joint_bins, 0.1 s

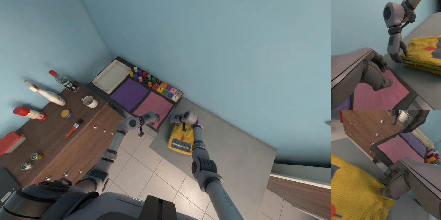R joints 21 -8 44 -156 64 91, 451 -8 88, -7 -13 -99, 13 98 -14, 23, tips 15 28 124, 22 66 125, 5 66 125, -12 66 122, -32 67 110. L joints -10 12 91 -124 50 124, 406 141 187, 10 -21 -97, -77 61 -20, 28, tips 15 -26 124, 22 -68 125, 5 -69 126, -11 -40 66, -27 -38 59. Torso joints 683. Base. Camera 214 14 991, 35 9 -93, 25 -97 0

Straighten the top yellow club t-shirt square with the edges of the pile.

127 128 131 129 130 129 79 128 127 128 128 129 128 128 128 128 128 128 128 128 128 128 128 128 128 128 128 128 74 128 128 128 128 128 128 128 128 128 128 128 128 128 128 128 128 128 128 128
